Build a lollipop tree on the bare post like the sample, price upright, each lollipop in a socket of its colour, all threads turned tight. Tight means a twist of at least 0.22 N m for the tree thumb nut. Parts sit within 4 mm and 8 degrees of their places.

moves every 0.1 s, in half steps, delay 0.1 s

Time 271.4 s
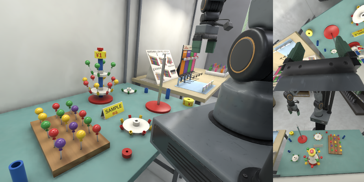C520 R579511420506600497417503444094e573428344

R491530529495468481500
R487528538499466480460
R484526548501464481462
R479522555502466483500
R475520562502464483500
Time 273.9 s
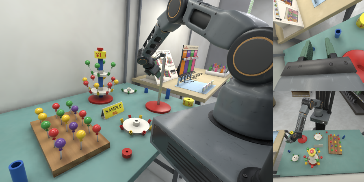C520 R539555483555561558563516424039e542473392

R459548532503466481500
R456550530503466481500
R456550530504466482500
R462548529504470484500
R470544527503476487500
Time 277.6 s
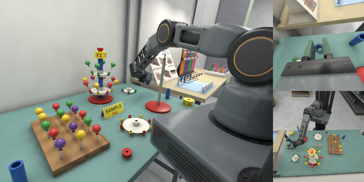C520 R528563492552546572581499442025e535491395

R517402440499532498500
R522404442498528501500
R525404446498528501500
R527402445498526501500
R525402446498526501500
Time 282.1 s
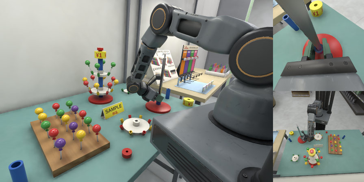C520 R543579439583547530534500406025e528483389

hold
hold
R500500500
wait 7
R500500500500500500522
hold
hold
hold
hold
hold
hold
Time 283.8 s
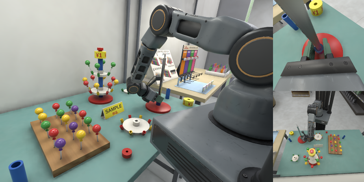C520 R543580439583547530534500406032e527484389

hold
hold
hold
R498496501
R489486497
R479470491
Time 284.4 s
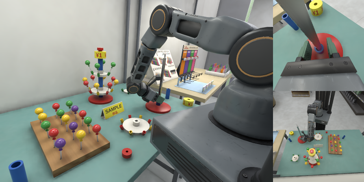C520 R542579439583547530534500406047e527483388

R465450486
R455440477500502500500
R443454455500508500500
R436478432500512500500
R437500419500516500500
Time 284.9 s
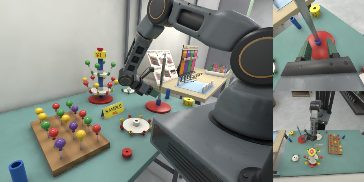C520 R531568432584547528531501405047e524476382

R442512414500516500500
R445516411498516501500
R444514407498516501500
R445506409500516500500
R445502409500516500500
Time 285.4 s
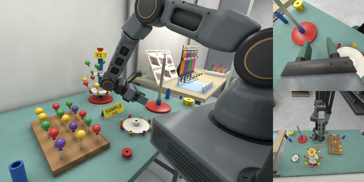C520 R516570409587547516518501402047e514478373

R446502413498516501500
R447504417498516501500
R459510430500514500500
R471516444500512500500
R489520466498508501500
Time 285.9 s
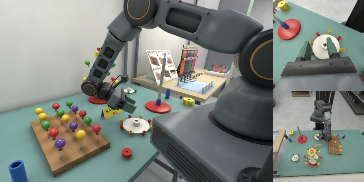C520 R503571388588547505506501400047e506480363

R500518484
R503510495500502500500
R501504498
hold
hold
R513512501
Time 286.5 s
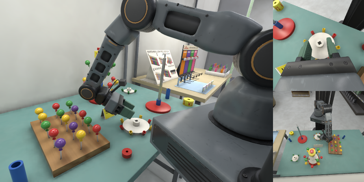C520 R503574385588547502503500400047e504483361

R523526502
R532538502
R532540502
R525534502
R519524501
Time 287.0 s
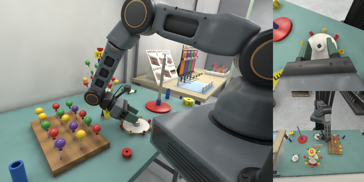C520 R508581385588547502503500400047e505486363

R508510500
hold
R500500500
hold
R500500500500500500460
R500500500500500500460
R500500500500500500460
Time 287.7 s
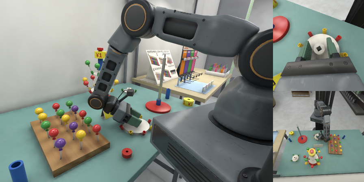C520 R511584385588547502503500400047e505487364

R500500500500500500460
R500500500500500500466
hold
R500498500
R500482500
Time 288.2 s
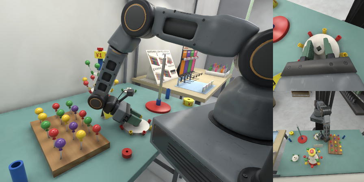C520 R511584385588547502503500400031e505487364

R503462503500498500500
R509438512498494501500
R518422520498490499500
R524410529498488499500
R530406535499486498500
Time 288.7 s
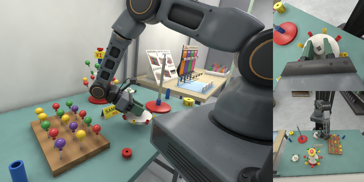C520 R513570388588547506508499400031e508477363

R533402539500486500500
R533404539500484500500
R531404539502484499500
R531404537501486498500
R530404535499488498500
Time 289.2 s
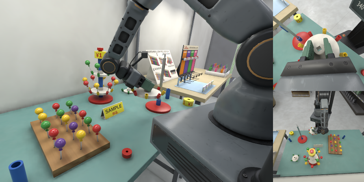C520 R522543399586547519522499402031e523453360

R530404534500486500500
R531402533500486500500
R532402535500484500500
R532408535499484498500
R531410533499486498500
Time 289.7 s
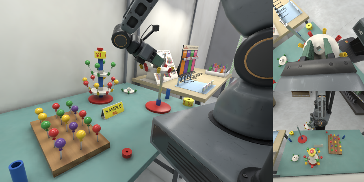C520 R530518408583548530535498406031e539438354

R526422528502488499500
R521438523504492499500
R513456517504494499500
R507470511
R503486505
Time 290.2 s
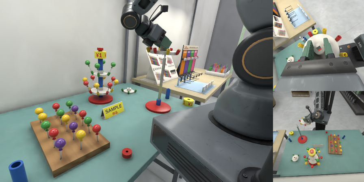C520 R535504413580547536541500409031e547433349

hold
hold
hold
R507498517
R512498536
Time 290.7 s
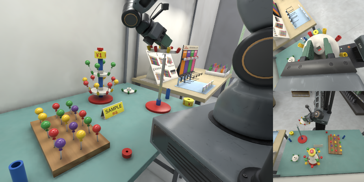C520 R536503415580547537542500409031e548433349

R517498556
R520498567
R521500573501498502500
R521500573
R519504565
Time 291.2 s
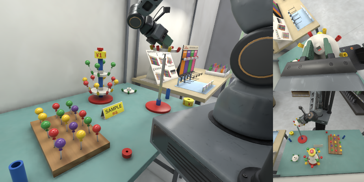C520 R540503430580548537542500409031e547436355

R516510554
R509520535
R504526515
R499530504
R500530500
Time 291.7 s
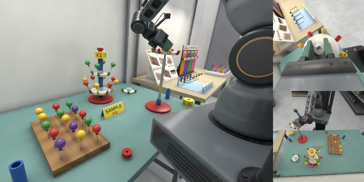C520 R543508440580547537542500409031e546440363

R500528500
R499524498
R499522498
R500528500
R501546502
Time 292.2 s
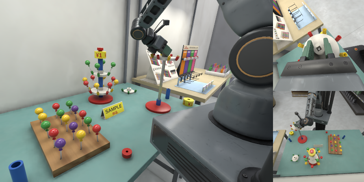C520 R543514440580548537542500409031e544442365

R501564502
R500584500
R500594500
R500600500
R500598500
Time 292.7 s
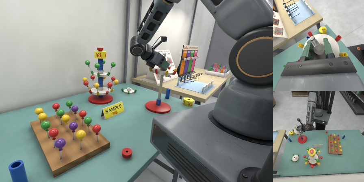C520 R543534440580547537542500409031e539449372

R500598500
R501598502
R501594502
R501590502
R500574500
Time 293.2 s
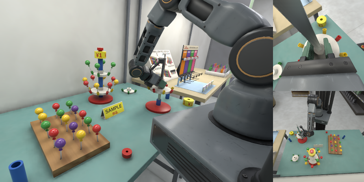C520 R543559440580547537542500409031e532465382

R500558500
R502538499
R501524502
R501510502
hold
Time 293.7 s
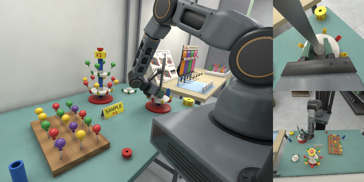C520 R543571440580547537542500409031e529475386

hold
R500500500
hold
hold
hold
R500500500500500500516
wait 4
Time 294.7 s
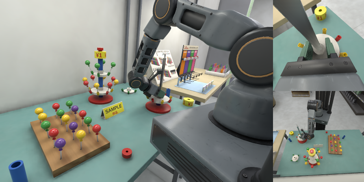C520 R543571440580547537542500409044e529475386

hold
R498494499
R488480495
R476462488
R458442476500498500500
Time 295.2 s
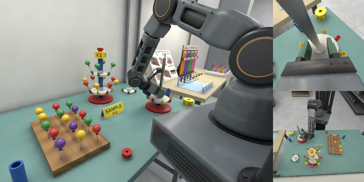C520 R541569439580547537542500409047e529474385

R446440460498496499500
R436460438495488497500
R431484421493482496500
R429496413495480495500
R429502413497480497500
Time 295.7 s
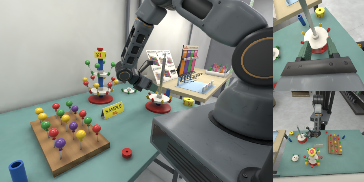C520 R524558422576547545552496415047e521464371

R428506414498478499500
R426508414498478499500
R426508416500478500500
R426508416502480499500
R428508414502480501500
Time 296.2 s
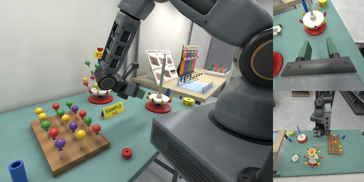C520 R507560402567547557567495426047e513463358

R428506414502480501500
R428504414501480504500
R428504414501480504500
R429502413502480501500
R429500411502480501500
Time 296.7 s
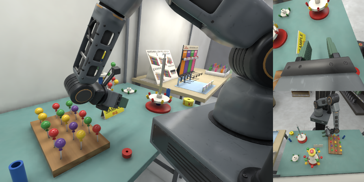C520 R489561380555546569579498439047e505465340

R430498409502480501500
R432496408502478499500
R437496409501476498500
R437498411499476496500
R435498410499476496500
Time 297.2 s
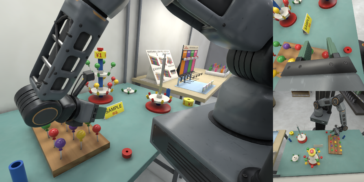C520 R471560356540544580590498456047e502470323

R434500408499476496500
R434502408499474498500
R435506410499474498500
R434508408499474498500
R435514410498476501500
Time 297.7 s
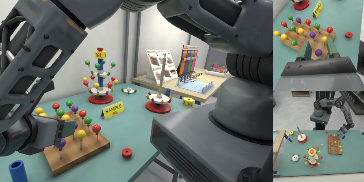C520 R454561332523544587597495477047e500478308

R433518410499476502500
R437524419497478505500
R445528432498480507500
R457528454496486507500
R471526477498490507500
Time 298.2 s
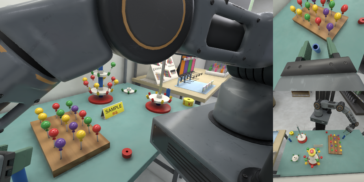C520 R439566311505546589600498495047e500495296

R484520494
R494512502
hold
hold
hold
R501512510
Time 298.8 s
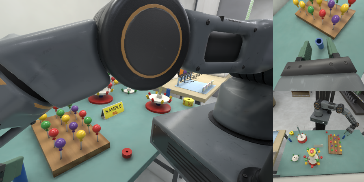C520 R436570309501546589600500499047e500502295

R502526522
R502538532
R502540532
R500534525
R500524516
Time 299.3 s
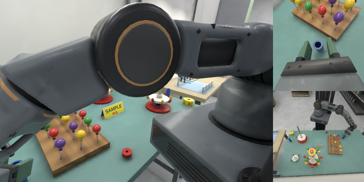C520 R436578315501546589600500498047e499505297

R500512508
hold
hold
hold
R500500500498500501460
R500500500498500501460
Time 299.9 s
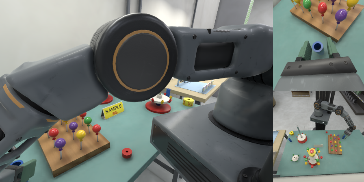C520 R436580317501547588600500499047e499507298

R500500500500500500460
hold
hold
R500498500500500500463
hold
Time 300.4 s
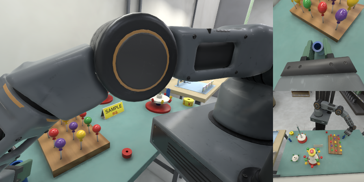C520 R436580317501547588600500499027e499507298

hold
R502490501
R503472503
R506448515502500499500
R514430538504502499500
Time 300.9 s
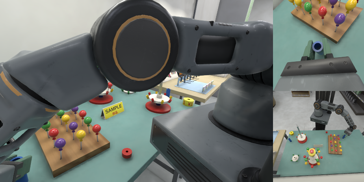C520 R436576317501547588600500499026e499504298

R522420558504506499500
R529420571504506499500
R535424576504506499500
R538426581504506501500
R540430582502508501500
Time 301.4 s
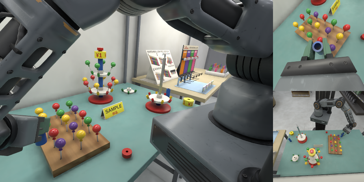C520 R443556333505544590600500495026e500480306

R542436582500508500500
R547438583498508501500
R551442584498508501500
R555446585498508501500
R557450584498508501500
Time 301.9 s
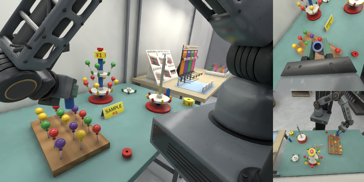C520 R455540355510545589599500489026e508460318

R559452582496508501500
R563454583496506499500
R568456583496506499500
R567460582496508499500
R567464580496508499500
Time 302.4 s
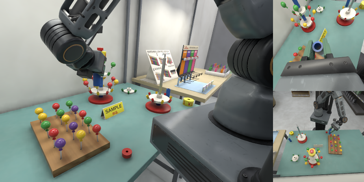C520 R471528377515548586599500483026e521445329

R571466581495506497500
R573466582495506497500
R575468580496506499500
R573470580498506499500
R573470580497506497500
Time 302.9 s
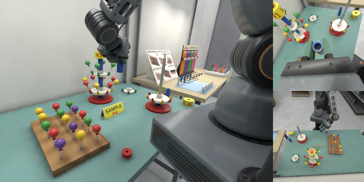C520 R490520398521552583597498477026e536436338

R573468582499506496500
R571468581501506498500
R569466581502506499500
R567462582502506499500
R565458582504506499500
